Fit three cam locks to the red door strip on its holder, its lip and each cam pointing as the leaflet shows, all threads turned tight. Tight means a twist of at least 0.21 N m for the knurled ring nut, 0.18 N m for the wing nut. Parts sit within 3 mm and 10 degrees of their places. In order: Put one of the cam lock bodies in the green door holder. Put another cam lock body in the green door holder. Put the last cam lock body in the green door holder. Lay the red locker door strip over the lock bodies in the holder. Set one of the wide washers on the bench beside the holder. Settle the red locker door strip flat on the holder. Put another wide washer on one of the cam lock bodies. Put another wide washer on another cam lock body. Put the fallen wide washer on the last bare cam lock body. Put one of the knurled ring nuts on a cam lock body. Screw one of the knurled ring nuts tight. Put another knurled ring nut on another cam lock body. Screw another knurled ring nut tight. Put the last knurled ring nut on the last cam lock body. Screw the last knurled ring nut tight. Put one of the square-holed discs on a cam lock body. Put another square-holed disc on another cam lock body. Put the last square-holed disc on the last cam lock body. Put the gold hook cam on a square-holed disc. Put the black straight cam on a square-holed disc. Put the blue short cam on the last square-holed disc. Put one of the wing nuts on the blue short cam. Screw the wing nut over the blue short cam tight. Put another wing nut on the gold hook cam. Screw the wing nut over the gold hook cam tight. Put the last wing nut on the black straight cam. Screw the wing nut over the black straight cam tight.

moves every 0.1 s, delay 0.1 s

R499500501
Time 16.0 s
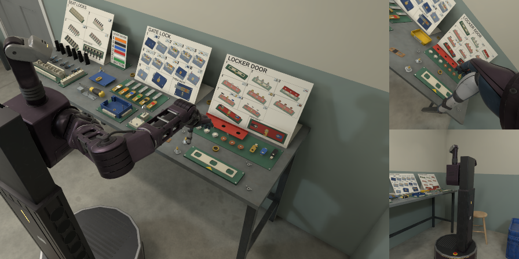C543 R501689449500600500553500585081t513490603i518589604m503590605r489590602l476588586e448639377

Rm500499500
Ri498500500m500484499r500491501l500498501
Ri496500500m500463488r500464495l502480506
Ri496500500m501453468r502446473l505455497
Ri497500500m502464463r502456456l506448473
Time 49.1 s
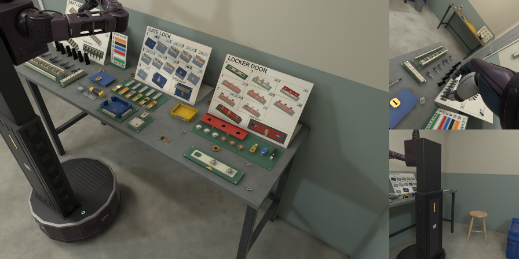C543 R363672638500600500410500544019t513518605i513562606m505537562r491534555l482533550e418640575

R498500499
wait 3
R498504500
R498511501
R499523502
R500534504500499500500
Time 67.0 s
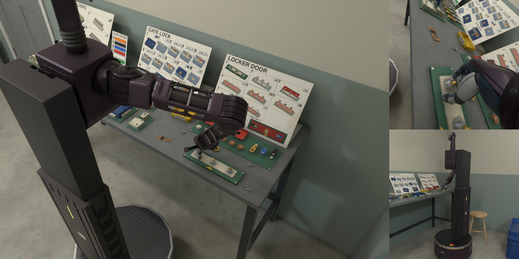C543 R503742474500600502483498598028t513510604i512565605m505536561r492534553l482533547e524642421

Rr500500502l500500501
Rt500504500m500500501l500500501
Rl500500501
R499499500l500500501
Rl500500501
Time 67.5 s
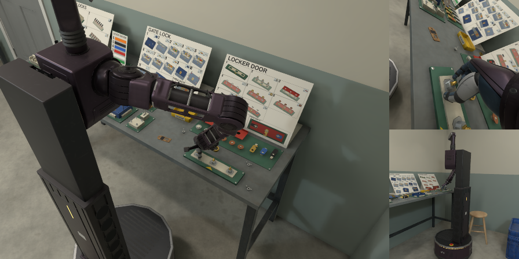C543 R503742474500600502483498598023t513515604i512564605m505537562r492534556l482533548e524642421

R499496500l500500502
R499492501
R499484501
R499475500
R499470500499500500500
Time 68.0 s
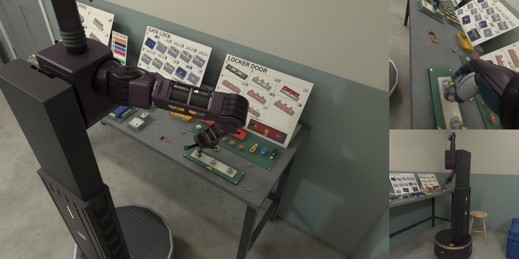C543 R503738475500600502483498598022t513515604i512564605m505537562r492534556l482533550e525637419

R499476500
R498487501
hold
hold
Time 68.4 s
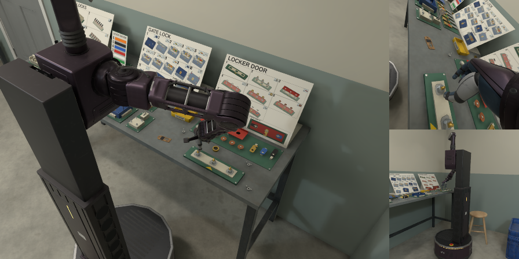C543 R503730474500600501482499598022t513515604i512564605m505537562r492534556l482533550e524633414

hold
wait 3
Rt500499501i500501501m500500501
Rt500494502i502507502m499501510
Rt500485501i504516501m499510527
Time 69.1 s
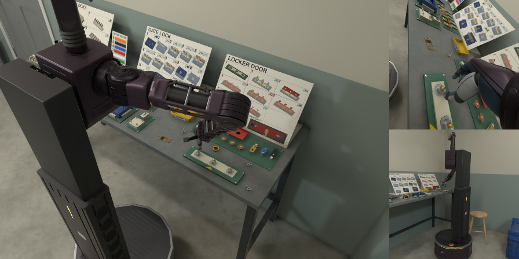C543 R503730474500600501483499598024t513514605i512565606m505536563r492534556l482533550e524633414

Rt500479499i505520499m498533539
Rt500481498i503516498m500551532
Rt500488498i504510498m501539515
Rm501523502
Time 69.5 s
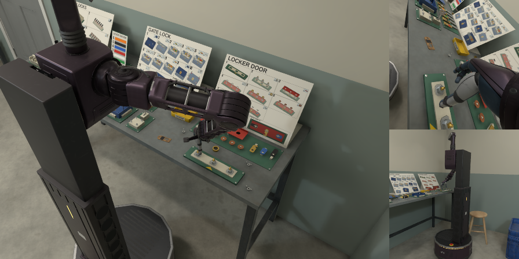C543 R503730474500600501483499598075t513493604i517586605m504575606r492534556l482533550e524634414

Rt500498499m501509499
hold
R499499500t500508501i500493501m500495500
R499498500501500500500t500510501m500495500
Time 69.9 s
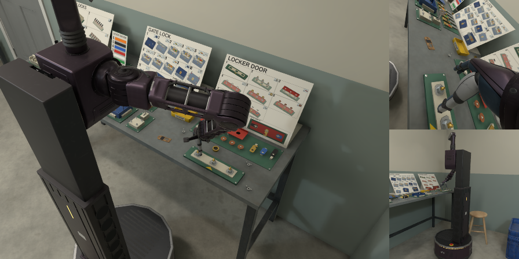C543 R503730474500600501482499598081t513490603i520589604m505589605r492534556l482533550e524633414

Rt500508501i500494501m500495500
Ri500496500m500495500
R500499501t500503500i500499500m500499500
Rt500507501i500497500m500497500r500500499l500500499
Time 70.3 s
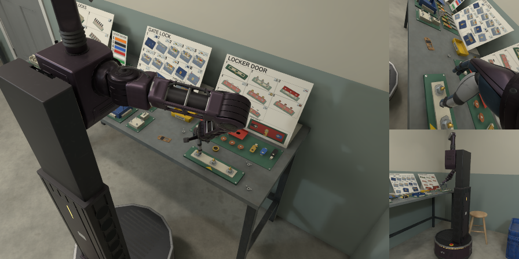C543 R503729474500600502483498598069t513499604i519580606m505582605r492534556l482533550e524634413

R499499501t499500500i500499500m500498500r499500500l501500500
Rt500498500
R498499502500500501500
R495497506502499502500
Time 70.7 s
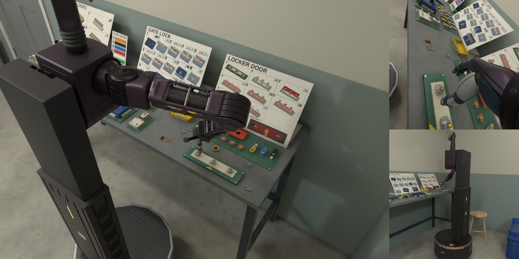C543 R503729475500600502482498598066t512501605i519579606m505580605r491534555l482533550e524633413

R491494511504498504500
R487491516505497506500r501500500
R483488520506496509500
R478485523506494511500
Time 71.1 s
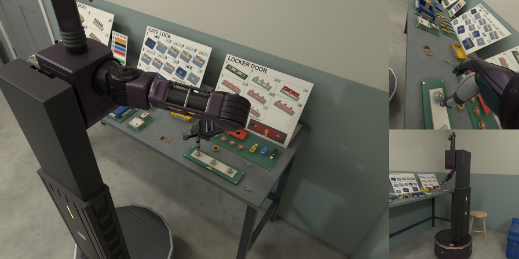C543 R499727479493600507480492598067t513500605i519579606m505580605r492534556l482533550e524635414

R475484522506492512500
R474483521504491512500e500509507
R474484518501491512500e500509506
R475486515498491510500e499512505
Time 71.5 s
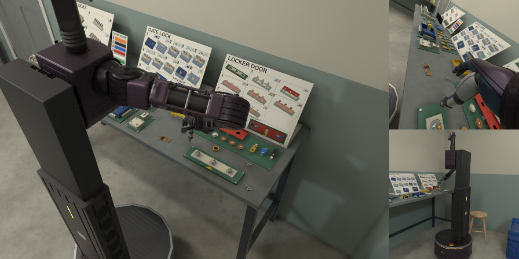C543 R490721488477596512472481594067t513500605i519579606m505580605r492534556l483533550e524638417

R479489512495492507500e498515504
R486493510492494503500e497517503
R494497510490498500500e497516503
R504500512489504496500e497515503
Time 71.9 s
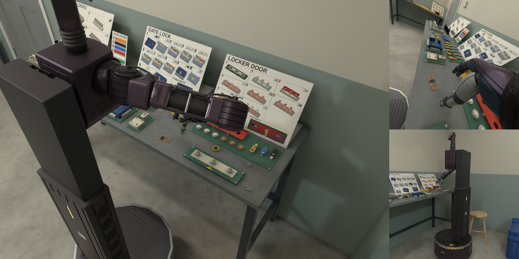C543 R483717493468595502463486592067t513500605i519579606m505580605r492534556l483533550e523644419

R514501514490510492500e496516502
R524501517491516488500e496515501
R532499519493521486500e496514500
R539496521496526486500e495514500
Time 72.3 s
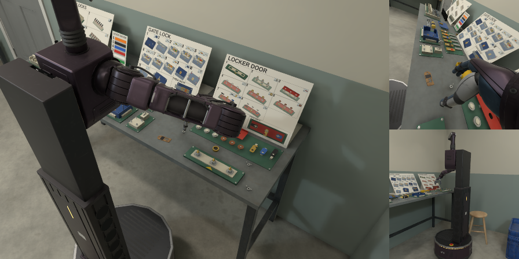C543 R490717498478597492478503597067t513500605i519579606m505580605r492534556l483533550e522650420

R543493520500529487500e495513498
R545489519503531487500e495513497
R544485516506531488500e495512497
R542483513508530489500e495510497
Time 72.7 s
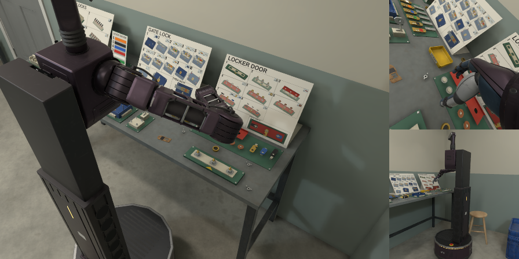C543 R508715505493600497518504598067t513500605i519579606m505580605r492534556l483533550e520655419

R538482510509528491500e496508497
R532483507509523493500e496507497
R525486504508518494500
R517490502506512496500
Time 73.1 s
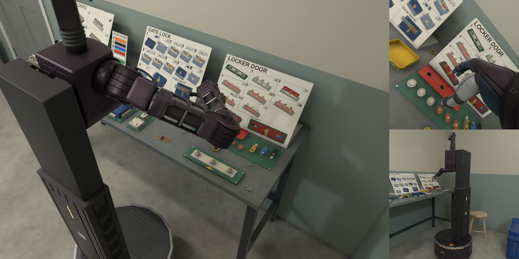C543 R523708509505599509551490585067t513500605i519579606m505580605r492534556l483533550e518658418

R509494502503507498500
hold
R499499501
hold
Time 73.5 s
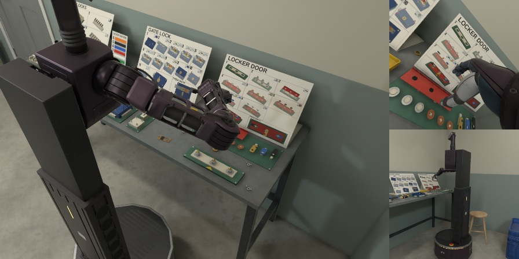C543 R527706509509599512559485580067t513500605i519579606m505580605r492534556l483533550e518658418

hold
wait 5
R500505502
R502512505
R505524509501500499500
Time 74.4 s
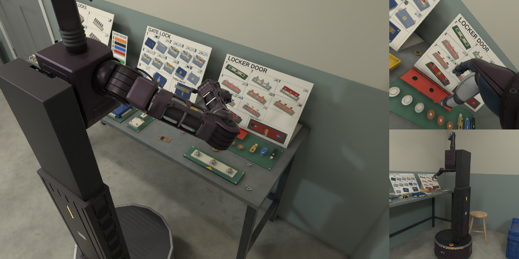C543 R527707510509599512558485580067t513500605i519579606m505580605r492534556l483533550e518660419

R509534513
R511543516
R511546517
R509542513
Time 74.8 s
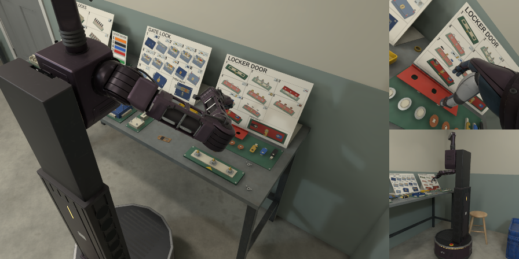C543 R531721515509599513558484580067t513500605i519579606m505580605r492534556l483533550e514668426

R506534509
R502524504
R500514502
R499506500
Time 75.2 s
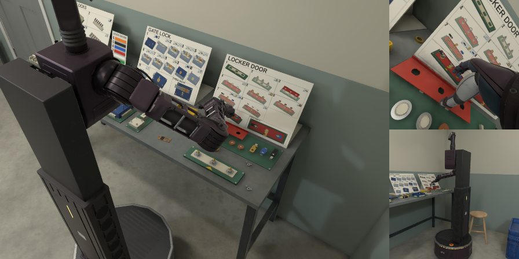C543 R534734518509599513558484580067t513500605i519579606m505580605r492534556l483533550e511673430

R499502500
hold
hold
hold
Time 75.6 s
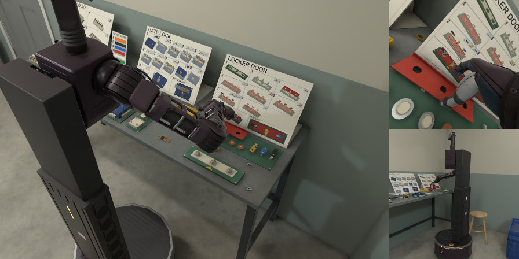C543 R534735518510599513558484580067t513500605i519579606m505580605r492534556l483533550e511674430

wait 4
R499502500500501500500
R499505500
R499510500
R499514500
R499515500
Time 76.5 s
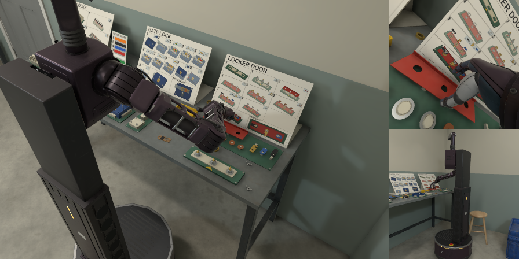C543 R534738518510599513559484579067t513500605i519579606m505580605r492534556l483533550e509675431

R499512500
R499508500
R499505500
hold
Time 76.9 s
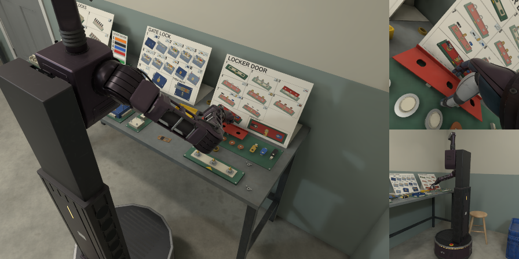C543 R534743518509599513559484579067t513500605i519579606m505580605r492534556l483533550e508677432

hold
hold
Rt500505500i500496500m500495500
hold
Ri501496500m500495500
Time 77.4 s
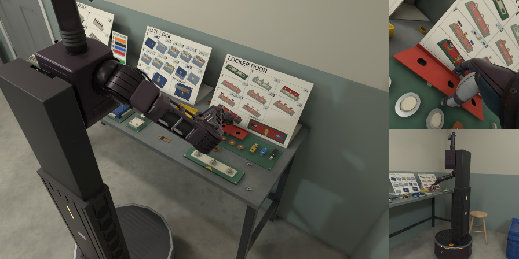C543 R534743518509599513559484579060t513503605i519576606m505576605r492534556l483533550e508677432

Rt500504500i501496500m500495500
Rt500504500i500496500m500495500
Rt500504500i500496500m501500500
Rt499500500i500501500m501500500
Rt500504500i500499500m500497500r500500499l500500499
Rt500507500i500497500m500495500r500500497l500500498
hold
Rt500507500i499496500m500496499l500500498
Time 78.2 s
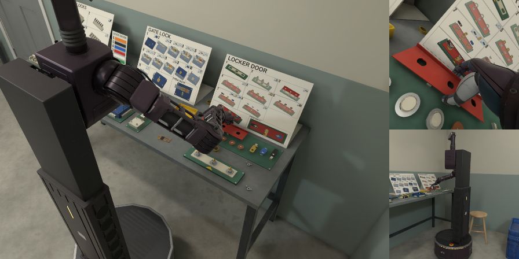C543 R534743518510599513559484579052t513507605i520572605m506572606r492534553l482533548e508677432

Rt500507500r499500498l500500498
Rr499500498
Ri500497500r500500498l500500498
hold
Rr500501498l500501498
R499495500
R499488500
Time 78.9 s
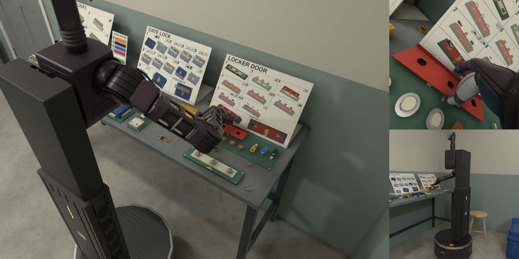C543 R534743518509599513559484579052t513507605i520572605m506572605r492534550l482534545e508677432

R499477498
R498470492e513483486
R494470475
R491477458
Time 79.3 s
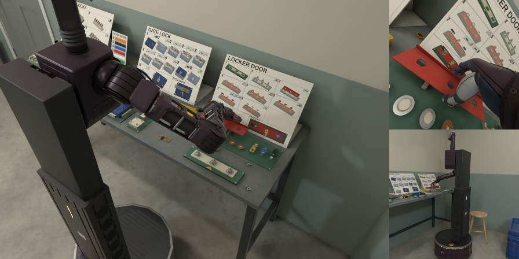C543 R533733514510599513559484579052t513507605i520572605m506572605r492535549l482534544e512672426

R488488445
R487495442
R487499441
R488499443
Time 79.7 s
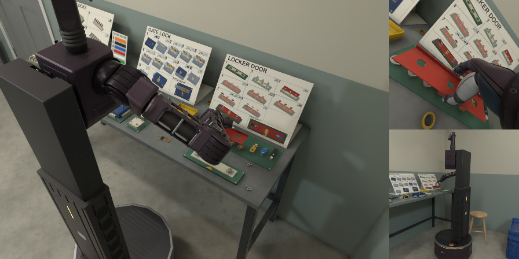C543 R528730492510599513559483579052t513507605i520572605m506572605r492535549l482534544e512663406

R489500447
R490500453e500469474
R491502463
R493504472499500501500
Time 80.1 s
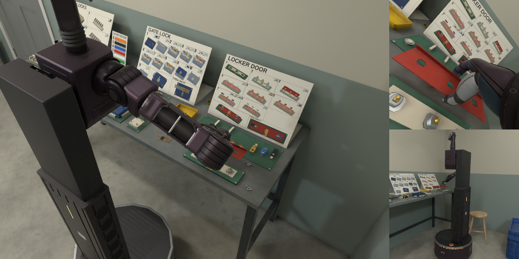C543 R524730473510599514559483579052t513507605i520572606m506572605r492535549l482534544e511651394

R496506484
R498506493
R499504499
hold
